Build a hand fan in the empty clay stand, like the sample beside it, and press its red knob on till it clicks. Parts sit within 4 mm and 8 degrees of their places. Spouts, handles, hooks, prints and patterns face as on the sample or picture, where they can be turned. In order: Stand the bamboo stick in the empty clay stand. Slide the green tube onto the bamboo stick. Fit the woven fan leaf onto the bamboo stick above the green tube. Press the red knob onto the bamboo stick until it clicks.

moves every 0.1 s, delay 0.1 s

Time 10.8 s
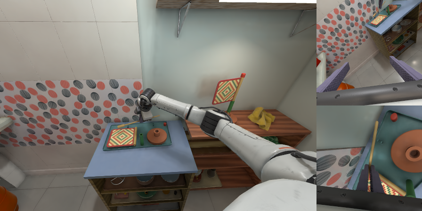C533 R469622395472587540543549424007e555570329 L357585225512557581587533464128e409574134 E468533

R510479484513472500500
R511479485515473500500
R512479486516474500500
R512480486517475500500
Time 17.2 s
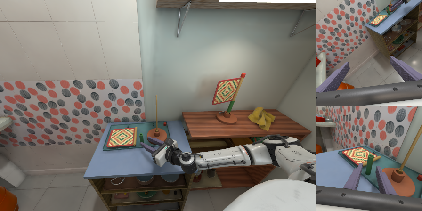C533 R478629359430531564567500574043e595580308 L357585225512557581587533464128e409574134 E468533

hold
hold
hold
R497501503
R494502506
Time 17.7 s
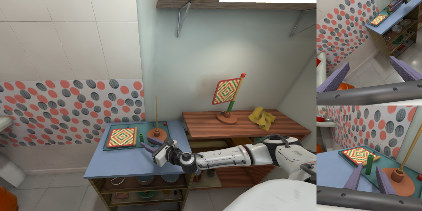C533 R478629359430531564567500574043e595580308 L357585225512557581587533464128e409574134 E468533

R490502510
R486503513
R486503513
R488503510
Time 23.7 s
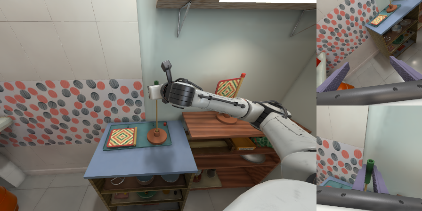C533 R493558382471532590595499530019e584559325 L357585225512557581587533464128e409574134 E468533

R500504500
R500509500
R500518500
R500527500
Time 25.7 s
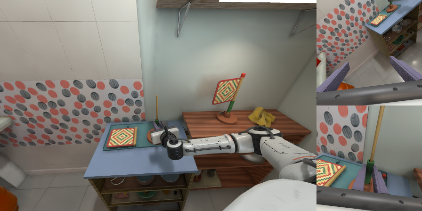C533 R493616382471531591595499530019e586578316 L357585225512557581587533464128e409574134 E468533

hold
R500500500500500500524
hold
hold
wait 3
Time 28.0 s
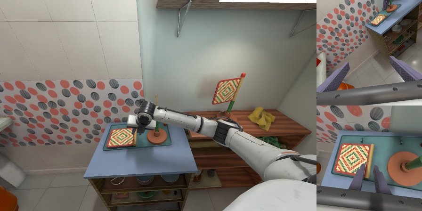C533 R463625370468588535595529512027e556578326 L357585225512557581587533464128e409574134 E468533

R494509501495499501500
hold
R500502500
hold
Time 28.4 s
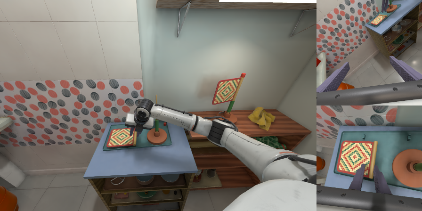C533 R461627370467589531594531511027e554578326 L357585225512557581587533464128e409574134 E468533

hold
R500503502
R500507503
R500514505500501500500
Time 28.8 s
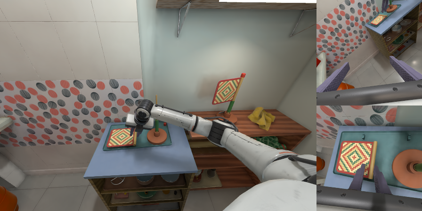C533 R461629371467589531595531511027e554578326 L357585225512557581587533464128e409574134 E468533

R499518507
R499518507
R500515505
R500511503
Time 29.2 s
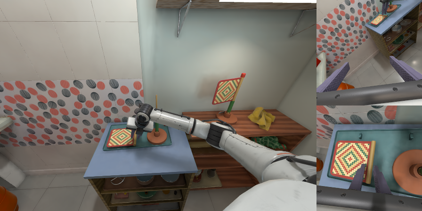C533 R461637373468589531595531510027e552581324 L357585225512557581587533464128e409574134 E468533

R500507502
hold
hold
R500500501500500500473
R500500501
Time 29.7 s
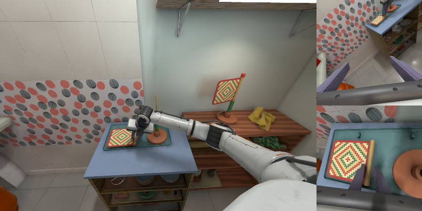C533 R461638374468589531595531510027e552581324 L357585225512557581587533464128e409574134 E468533

hold
hold
hold
hold
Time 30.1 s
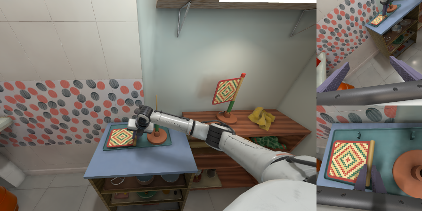C533 R461638374468589531595531510014e552581324 L357585225512557581587533464128e409574134 E468533

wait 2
R500495500501500500500
R501489501502500500500
R504479503507500499500
R506471504513500498500
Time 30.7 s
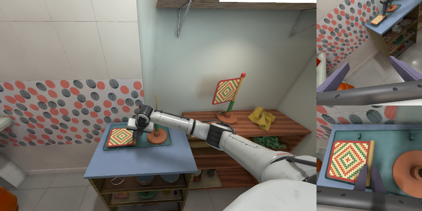C533 R461635374468589534595530511014e553580325 L357585225512557581587533464128e409574134 E468533

R508464506520500498500
R509460507524498499500
R510457508526497502500
R510455507527496504500
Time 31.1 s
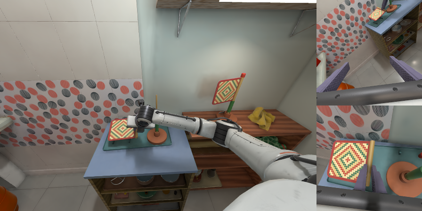C533 R465618377468574560595523522014e562577325 L357585225512557581587533464128e409574134 E468533

R509451506526496505500
R509449505525497505500
R510448504524498506500
R512446503523499507500
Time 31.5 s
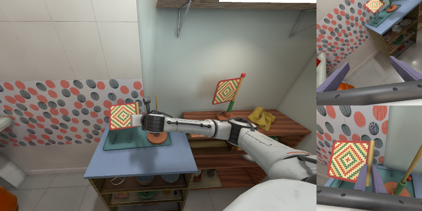C533 R469596379460543581592520535014e572575324 L357585225512557581587533464128e409574134 E468533

R514445503523501507500
R516445503523503506500
R519445502522506505500
R523447500522507504500
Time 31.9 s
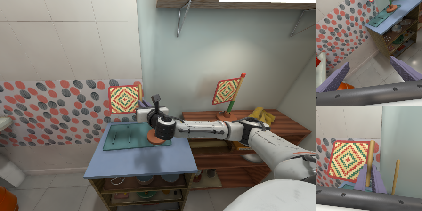C533 R476572380460509591591515539014e578574322 L357585225512557581587533464128e409574134 E468533

R526451499524506502500
R528456498524504500500e521489495
R528468496521500500500e528485491
R525481496516497500500e530484488
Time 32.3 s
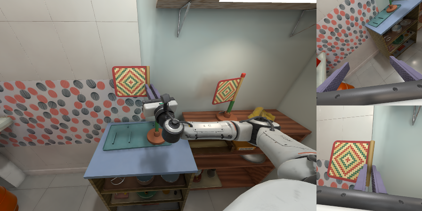C533 R486553380466479592593506536014e584571321 L357585225512557581587533464128e409574134 E468533

R517496497509498500500
R509505498
hold
R501501500
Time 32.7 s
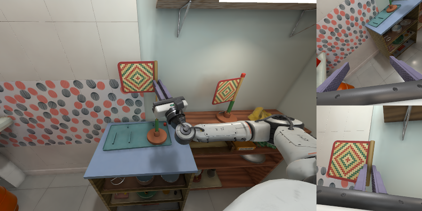C533 R494550378464465587592500539014e593567317 L357585225512557581587533464128e409574134 E468533

hold
hold
R500501500
R500503500
R500505500
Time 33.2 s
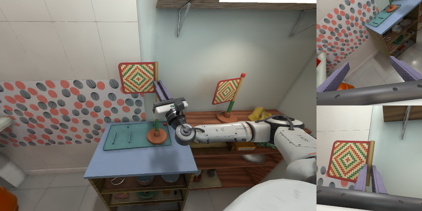C533 R494551378464465587592500539014e593567317 L357585225512557581587533464128e409574134 E468533

R500506500
R500506500
R500505500
R500505500
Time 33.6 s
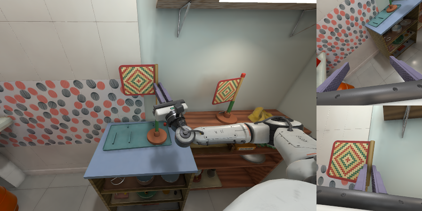C533 R494554378464465587592501539014e593568317 L357585225512557581587533464128e409574134 E468533

R500505500
R500505501
R500505500
R499504500
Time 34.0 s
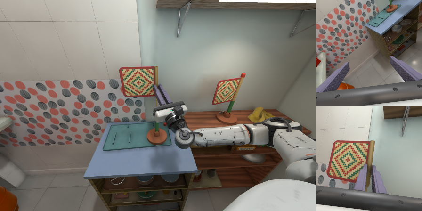C533 R494556378464465587592501539014e593569316 L357585225512557581587533464128e409574134 E468533

hold
R500500500
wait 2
R500505500501499500500
R500512500501497500500
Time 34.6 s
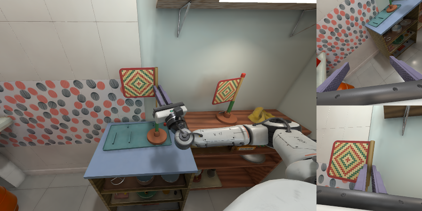C533 R494556378464465586592501539014e593569316 L357585225512557581587533464128e409574134 E468533

R501524500500495500500
R501534500500493500500
R500542500500491499500
R499547500500490498500
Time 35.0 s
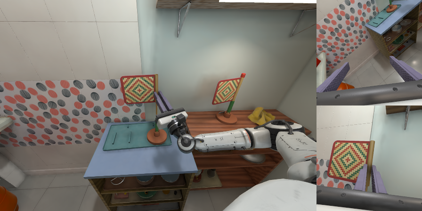C533 R494569378456465583588500547014e596571313 L357585225512557581587533464128e409574134 E468533

R499546500500491499500
R498542499500492499500
R498532499500493498500e496505500
R499522499500495498500e497502501
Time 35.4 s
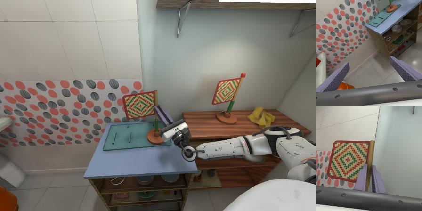C533 R494586378445465576582498558014e595574312 L357585225512557581587533464128e409574134 E468533

R499513500e498502501
R499508500500499500500
R500503500500499500500
hold
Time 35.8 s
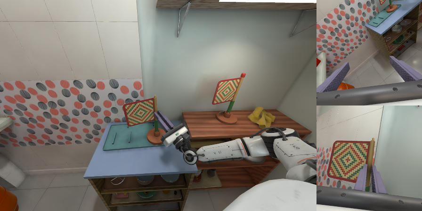C533 R493593378441466573578496562014e594575312 L357585225512557581587533464128e409574134 E468533

hold
hold
R500500500500500500526
hold
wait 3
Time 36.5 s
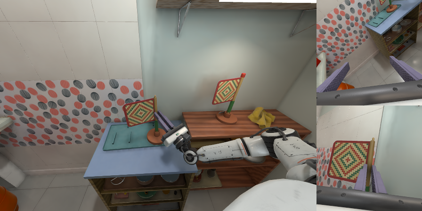C533 R494593378441466573578496562022e594575312 L357585225512557581587533464128e409574134 E468533

hold
hold
R503501497499500501500
R507504493497500502500
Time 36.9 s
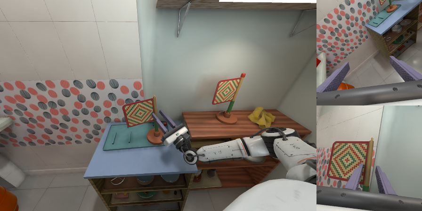C533 R494593378441466573578497562040e595575312 L357585225512557581587533464128e409574134 E468533

R511507490491499506500
R513508490484498511500
R513508492479497516500
R512507494476497519500
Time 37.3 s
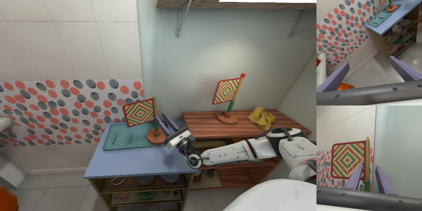C533 R499596374443473577576518563040e599572310 L357585225512557581587533464128e409574134 E468533

R510507496474499520500
R509507498474500520500
R509507500474501520500
R509506501474502520494
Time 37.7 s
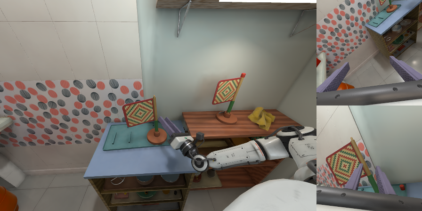C533 R503599372447486584565557551040e602569308 L357585225512557581587533464128e409574134 E468533

R508506502475502520500
R508507504475503520500
R507507505475505521500
R506506505476506521500
